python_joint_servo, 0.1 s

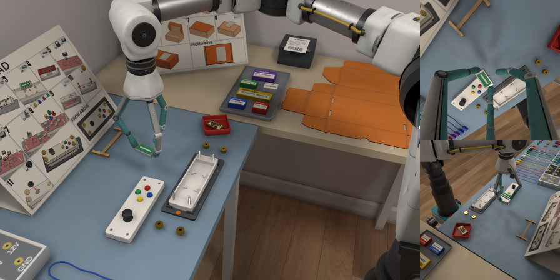R joints 106 25 -98 78 -82 87 31, 615 -37 887, 1 0 -100, -93 -36 -1, 46, tips 0 -34 199, 19 11 198, -28 18 199. Torso joints 255. Base. Camera 197 564 1470, 31 -72 -62, -92 -40 1
arm.servo_j([1.844, 0.438, -1.708, 1.359, -1.437, 1.521, 0.544])
arm.gripper.move(0.046)
arm.move_thumb(0.000, -0.034, 0.199)
arm.move_index(0.019, 0.011, 0.198)
arm.move_middle(-0.028, 0.018, 0.199)
torso.move(0.255)
base.move(0.000, 0.000, 0.000)

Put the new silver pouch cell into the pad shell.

arm.servo_j([1.872, 0.515, -1.738, 1.606, -1.421, 1.486, 1.378])
arm.gripper.move(0.031)
arm.move_thumb(0.000, -0.028, 0.198)
arm.move_middle(-0.021, 0.009, 0.197)
